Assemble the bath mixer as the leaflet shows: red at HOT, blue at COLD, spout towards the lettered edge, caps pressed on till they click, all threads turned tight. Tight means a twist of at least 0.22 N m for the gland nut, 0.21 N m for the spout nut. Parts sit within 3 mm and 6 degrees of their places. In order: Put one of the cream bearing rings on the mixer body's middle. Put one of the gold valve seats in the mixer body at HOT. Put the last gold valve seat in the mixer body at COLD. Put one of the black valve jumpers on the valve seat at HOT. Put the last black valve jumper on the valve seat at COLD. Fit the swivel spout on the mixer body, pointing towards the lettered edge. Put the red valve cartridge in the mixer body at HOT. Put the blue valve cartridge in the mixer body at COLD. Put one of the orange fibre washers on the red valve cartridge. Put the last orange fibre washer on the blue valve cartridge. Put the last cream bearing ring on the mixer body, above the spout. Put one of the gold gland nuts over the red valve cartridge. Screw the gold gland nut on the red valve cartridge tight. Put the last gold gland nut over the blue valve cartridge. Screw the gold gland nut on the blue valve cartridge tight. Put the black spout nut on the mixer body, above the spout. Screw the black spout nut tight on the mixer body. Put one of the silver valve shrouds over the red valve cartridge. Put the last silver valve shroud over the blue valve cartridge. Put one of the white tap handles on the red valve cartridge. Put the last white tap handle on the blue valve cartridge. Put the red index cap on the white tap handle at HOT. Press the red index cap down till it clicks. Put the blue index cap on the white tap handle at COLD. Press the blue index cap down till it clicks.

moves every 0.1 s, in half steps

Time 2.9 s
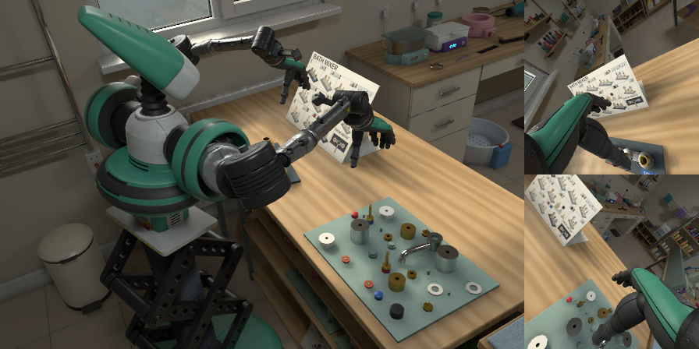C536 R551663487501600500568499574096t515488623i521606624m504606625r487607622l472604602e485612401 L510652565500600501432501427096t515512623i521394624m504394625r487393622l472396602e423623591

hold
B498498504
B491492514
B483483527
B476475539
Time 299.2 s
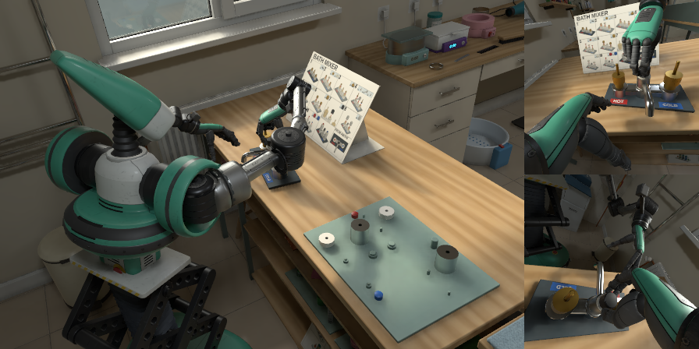C536 R489705584500600501400500506026t516526625i524567626m506567626r490540566l479539560e501665502 L445714588536589472430506429096t515512623i521394624m504394625r487393622l472396602e337713566

R498500500498450500500t500501499i499497499
R500500498t499509498i499495499m500496499r500500499l500500499
Rt500516495i499491498m500493497r500500497l500500497
Rt500521494i499490497m500491496l501500497
R500500500498504498500t501519494r500500497
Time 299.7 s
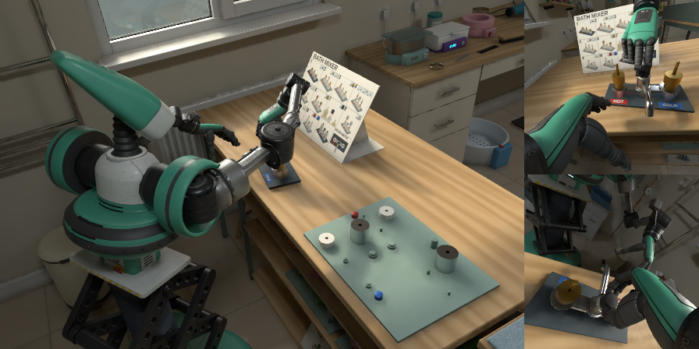C536 R489705583500600500400500493023t516528624i524566625m506566625r490540563l479539557e494664510 L445714588536589472430506429096t515512623i521394624m504394625r487393622l472396602e337713566

R500498500500536500500i499490497m500491496r500500497l501501497e542498461
R500498500500574500500m500491497
R500498498502602500500t500519494i498491498r500500497l500500498
R500498498502612500500r500500497l500500498e573496391
R498498500502614502500
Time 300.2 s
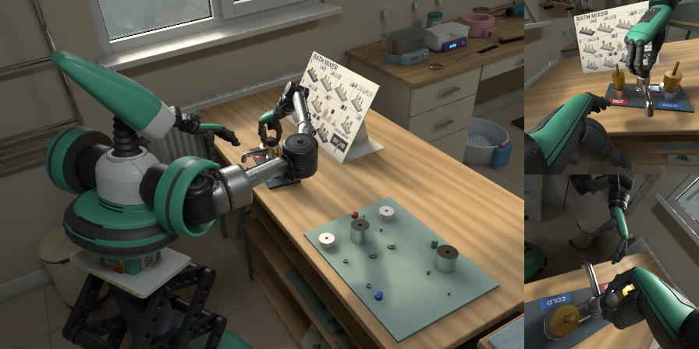C536 R489705583501600500419501559023t515528624i524565625m506566625r490540559l479540553e508664492 L445714588536589472430506429096t515512623i521394624m504394625r487393622l472396602e337713566

R498498500502612502500
R498498500502608502500r500501498l500501498
R498498500502602500500e512456459
R498498500500600500500
R496498499500600500500t503519494r499501499l500501499e495472503
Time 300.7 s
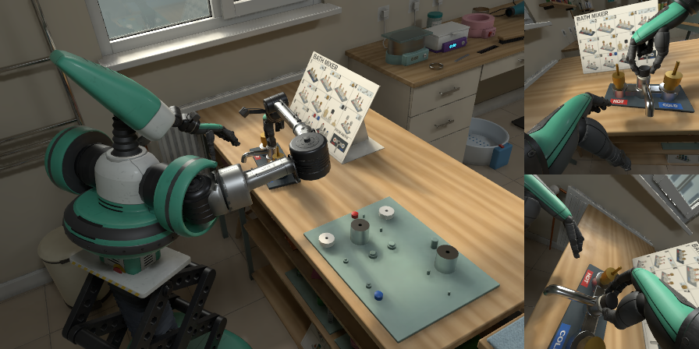C536 R489705583501600500496500600023t514528624i524565625m506567626r491541557l479541551e514656478 L445714588536589472430506429096t515512623i521394624m504394625r487393622l472396602e337713566

R498500500500602500500
R498500502500606500500
R498498502500610500500m500490496r500502499
R500500502498614500500
R500500502498616500500e450486588
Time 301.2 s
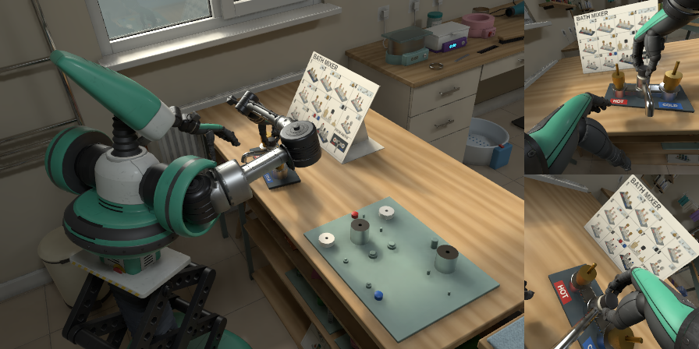C536 R489705584500600501578500563023t514528624i524565625m506566625r490543556l478541551e509653488 L445714588536589472430506429096t515512623i521394624m504394625r487393622l472396602e337713566

R500500500498618500500e437482594
R500500500498618500500
R500500500496616499500e426502587
R500500500496616501500t503515496i499494498m499493497e419492578
R502500500496616499500t501505499i500498499m500498499e411494575
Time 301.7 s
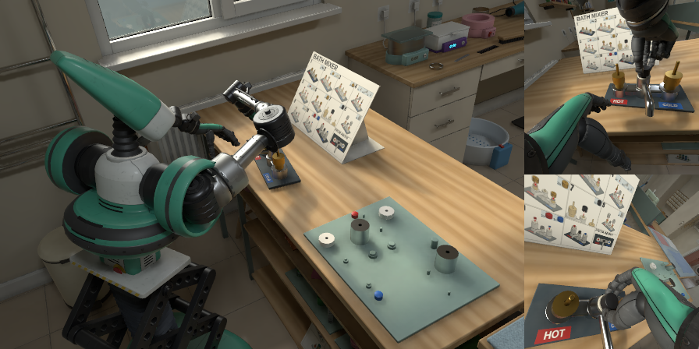C536 R489705584500600501595500470023t514527624i524564625m506566625r490543556l478541551e493650509 L445714588536589472430506429096t515512623i521394624m504394625r487393622l472396602e337713566

R500500500498602500500t501500500i500501500m500501500e421502560
R500500500498528500500t501499500i500502500m501502500
R498500498498446502500t501498500i500503500m500502500e528470472
R497498495498398502500t500497500i500503500m500502500
R497498494500386502500t500496500i500504500m500503500
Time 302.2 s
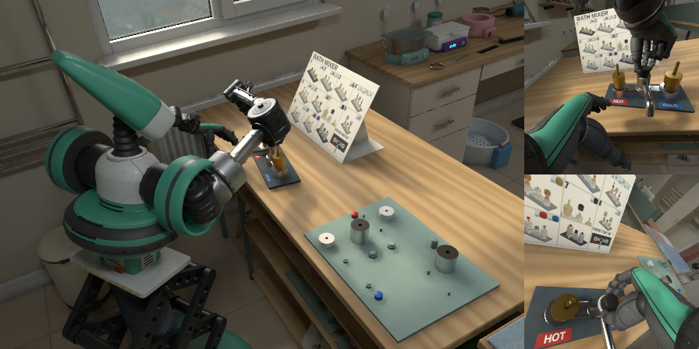C536 R489705584501600500599499484030t514523624i524568625m506570625r490543556l478541551e490646510 L445714588536589472430506429096t515512623i521394624m504394625r487393622l472396602e337713566

R497500495500384502500
R498498498500386502500t500499500i500503500r500498502l500499501
R498498500500386500500t501500500r500499504l500499503
R498498500502386500500r500498507l501498506e558510413
R498498498502386502500l500500504
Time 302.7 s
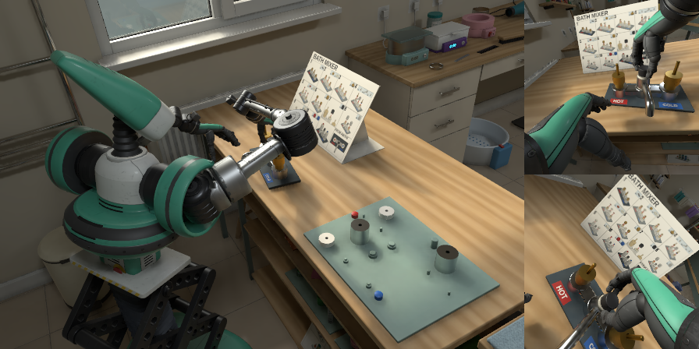C536 R488705584501600500567500574034t515522624i524571625m507572625r490541561l479540555e506645490 L445714588536589472430506429096t515512623i521394624m504394625r487393622l472396602e337713566

R500498498502386502500r500500504l500500502
R502498498502392502500r500500502l500500502e532532440
R502498500502400502500r500500502
R504498501502406502500
R504500501502406502500r500500502l500500502
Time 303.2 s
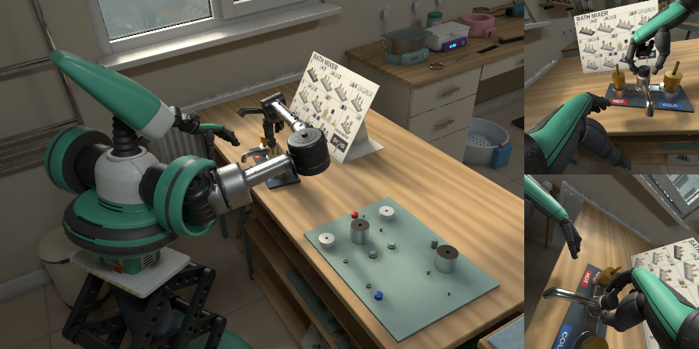C536 R488705583501600500485500599034t515522624i524571625m507572625r490541565l478540558e513652478 L445714588536589472430506429096t515512623i521394624m504394625r487393622l472396602e337713566

R504498503502404502500r500499501e501560520
R504500503500396502500r500499501
R502502502500390502500
R502498502500386502500l501499501
R498500500500386500500t500503500i500497500m500496500
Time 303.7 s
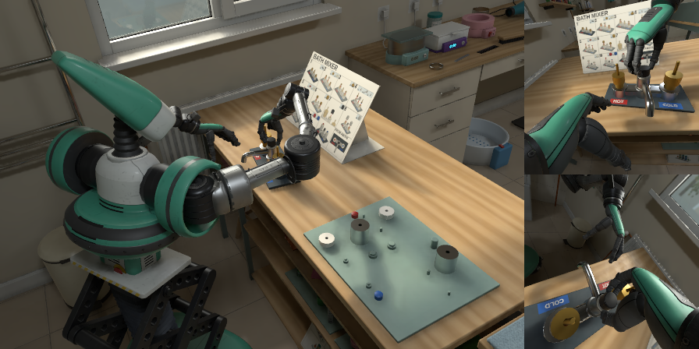C536 R489705584500600500412500548034t515522624i524571625m507571625r490540566l479539560e509664490 L445714588536589472430506429096t515512623i521394624m504394625r487393622l472396602e337713567

R498500500500390500500t500505500i500495500m500495500
R500502500498400500500m500495500
R500500500498434500500t500504500i500495500m500495500
Rt500504500i499500500m499500500
Rt500503499i499498499m500499499
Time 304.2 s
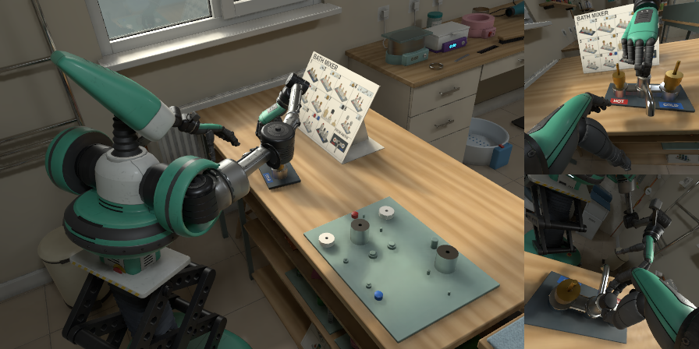C536 R489705584500600501400500492026t515527625i524568626m506567626r490540566l479539560e494664509 L445714589536589472430506429096t515512623i521394624m504394625r487393622l472396602e337713567

Rt501510498i499495499m500496498r500501498l500501498
R500500498498500500500t502515496i499491498m500491497r500500497l501500497
Rt502517495i499490498m500490497r500500497l501500497
Rt502517495i499489497m500490497r500500497l501500497
R500498498t502518495r500500497
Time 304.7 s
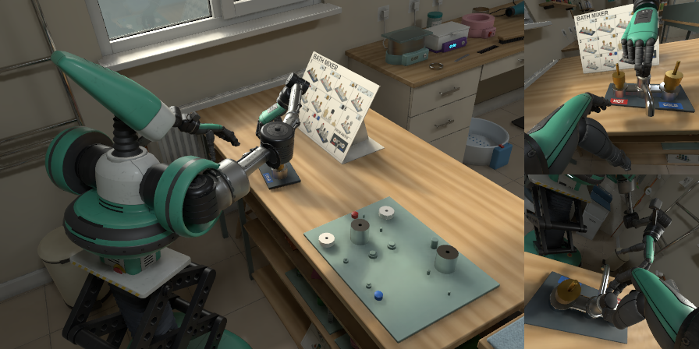C536 R489705584500600500400500492023t515528624i524567625m506566625r490540562l479539556e494664510 L445714589536589472430506429096t515512623i521394624m504394625r487393622l472396602e337713567

R500498498500522500500r500500497l500500498e526496475
R500498498500560498500r500500497l500500498
R501498496500592500500
R501498496502608500500r500501497l500501498e580502390
R500498498502614502500
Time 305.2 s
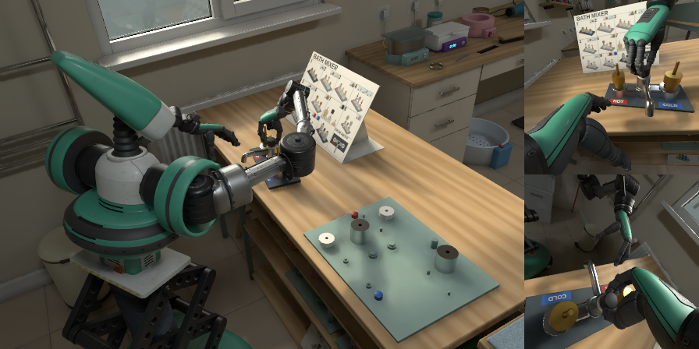C536 R489705584501600500414501552022t513528624i524566625m507565625r491540558l479540553e507664494 L445714588536589472430506429096t515512623i521394624m504394625r487393622l472396602e337713566

R498498498502614502500
R498498498502610502500t504518495r499501499l500501499e530468425
R496498497502606500500
R496498497502602500500
R494500497500600502500t505518495r500501499l500501499
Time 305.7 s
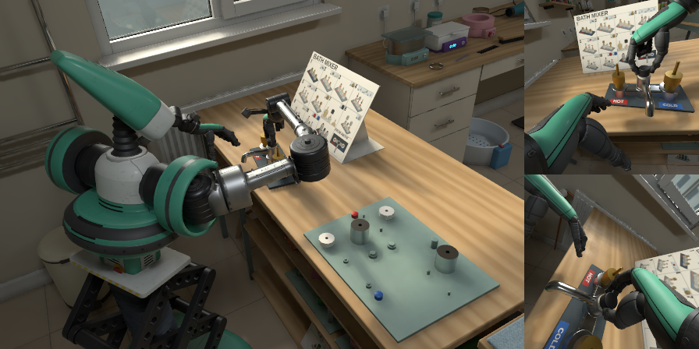C536 R489705583501600500489500599022t513528624i524566625m507566625r490541557l478541552e514657478 L445714588536589472430506429096t515512623i521394624m504394625r487393622l472396602e337713566

R496498499500600502500e494484513
R496500499500604500500
R494500499500610498500
R496500501500614498500
R496500501500616500500e454484583
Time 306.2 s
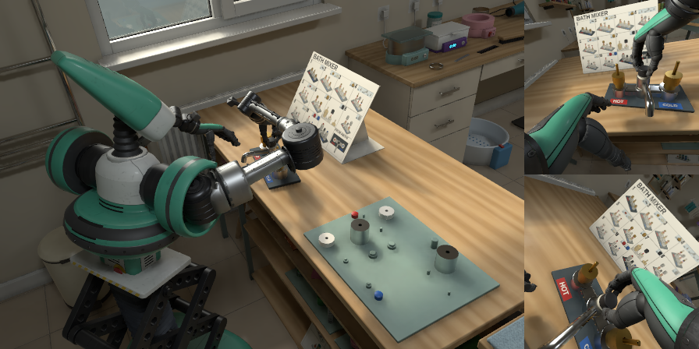C536 R489705583500600500573500569023t514528624i524566625m507565625r490542556l478542551e510653487 L445714588536589472430506429096t515512623i521394624m504394625r487393622l472396602e337713567

R498500502500616500500e441478591
R497500504498616498500
R499500504498616498500e427496589
R500502502498616500500t504517495i499491498r500501500e418482582
R500500502498616498500t502508498i499496499m500496499e413484573
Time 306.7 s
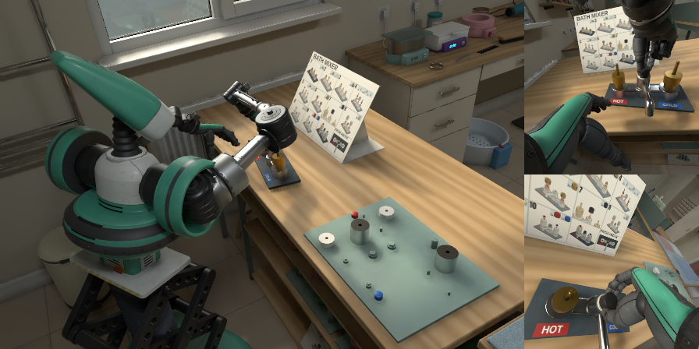C536 R489705583499600500597501478023t514528624i524566625m507565625r490543556l478542551e494650507 L445714588536589472430506429096t515512623i521394624m504394625r487393622l472396602e337713566

R502500502498616498500t501500500i500501500m500500501r500499500e412504571
R500500502500562498500t500499500m500501500r500499500e448498539
R500500502500478500500t501499500i500502500m500502500
R500500500502412500500t501498500i500502500m500502499
R500498498502388500500t501497500i500503500m500503499e567466434
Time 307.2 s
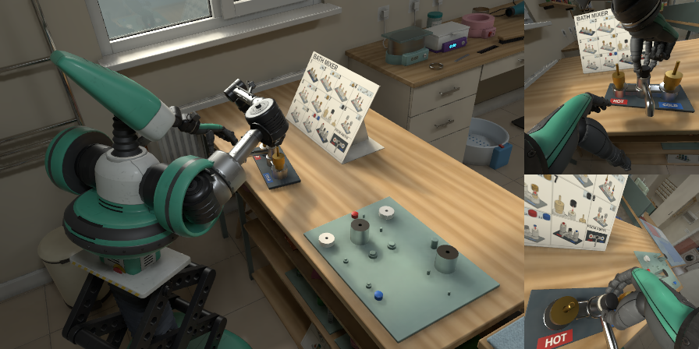C536 R489705584500600500597500476029t514525624i524569625m507568625r490542556l478542551e488646511 L445714588536589472430506429096t515512623i521394624m504394625r487393622l472396602e337713566

R498498498500384500500t500496500i500503500m500503499
R496498497500386500500i500502500
R496500497502386502500r500499502l500499501
R500498500502386502500t501500500r500498503l501497503
R500498500502386502500r500499506l501498505e554514416
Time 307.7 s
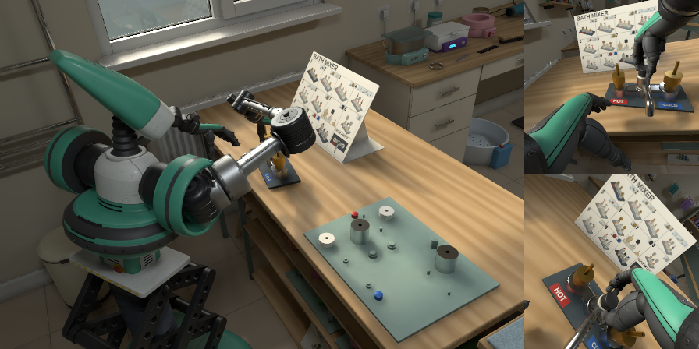C536 R488705583500600499573500568034t514522624i524571625m507571625r490540559l478540553e505644491 L445714588536589472430506429096t515512623i521394624m504394625r487393622l472396602e336712566

R500498498502386500500l500499503
R500498498502390500500r500499503l500500502
R502496500502398502500r500500502l500500502
R502498500502404502500r500500502
R504498503502406502500r500500502
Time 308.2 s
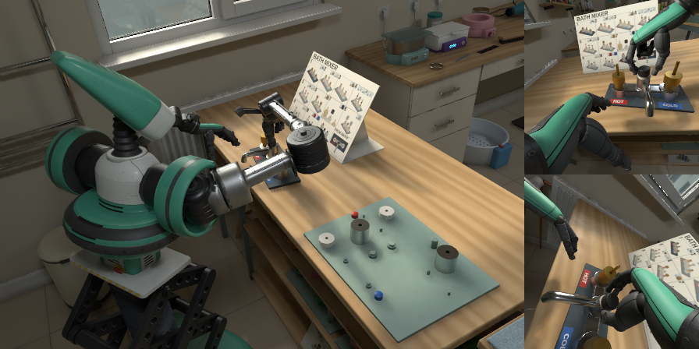C536 R488705583501600500491500600034t515522624i524571625m507572625r490540564l478539557e513651478 L445714588536589472430506429096t515512623i521394624m504394625r487393622l472396602e337713566

R504498503502406502500r500500502l500500502
R504500503500400502500e493562533
R504500501500392502500
R502502500500388502500r500500501l501500501
R500502502500386502500t500502500i500498500m500499500
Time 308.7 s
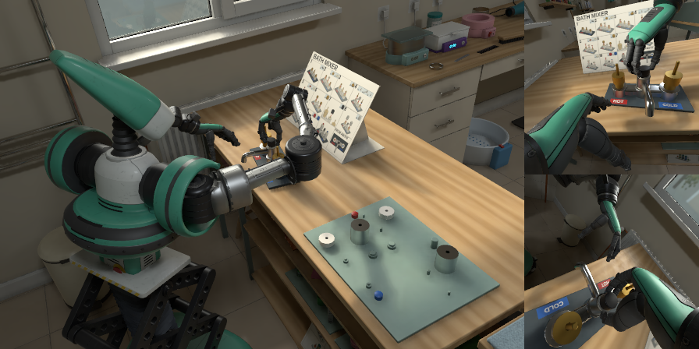C536 R489705583501600501416500555034t515522624i524571625m507571625r490540566l479539559e510663488 L445714588536589472430506429096t515512623i521394624m504394625r487393622l472396602e337713566

R500502502500388500500t500505500i500495500m500496500
R500500502498392500500t500505500
R498498500498420500500t500505500i500495500m500496500
R498498498498458500500t500505500i499500500m500501500
R500498498t500505499i499498500m500499500
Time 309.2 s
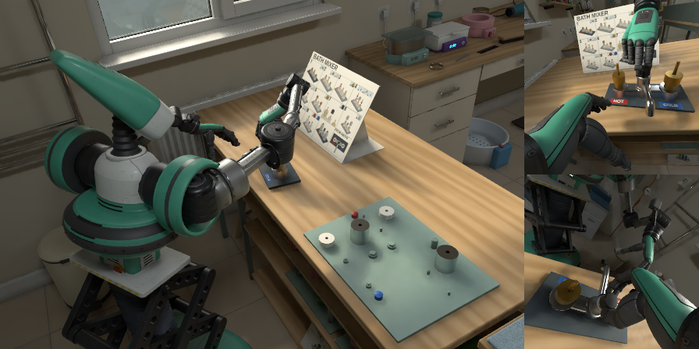C536 R489705583499600501400499492027t515526625i524567626m507568625r490540566l479539559e494664509 L445714588536589472430506429096t515512623i521394624m504394625r487393622l472396602e337713566

Rt500512497i499495499m500496499r500500498l500500498
Rt501518494i499490497m499492497r500500497
Rt501518494i499490497l501500497
Rt501519494i499489497m499491497r500500497
Rm500492498r500500497l501500498
R496498499r500500497l500500498
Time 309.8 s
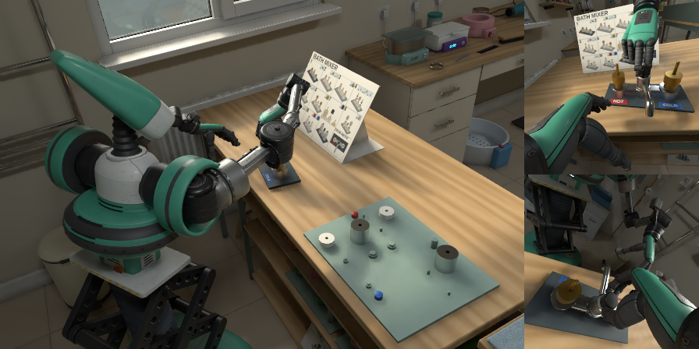C536 R489705583500600500400500492023t515527624i524566625m506566625r490540562l480539556e493664510 L445714588536589472430506429096t515512623i521394624m504394625r487393622l472396602e337713566

Rr500500497l500500498
hold
Rr500501497l500501498
hold
R498498500500510500500e514494488
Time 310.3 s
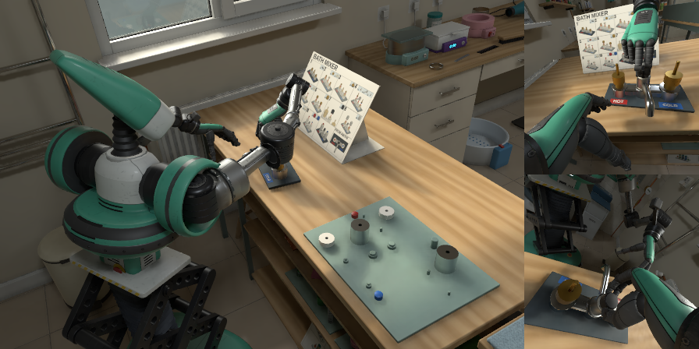C536 R489705583500600500400500493023t515527624i524565625m506566625r491540558l479540553e494664510 L445714588536589472430506429096t515512623i521394624m504394625r487393622l472396602e337713566

R498498500500546500500r499501499l500501498e551500448
R498498498500584500500
R498496498500606500500
R498496498502612500500r500501499e569492392
R496498499502612500500
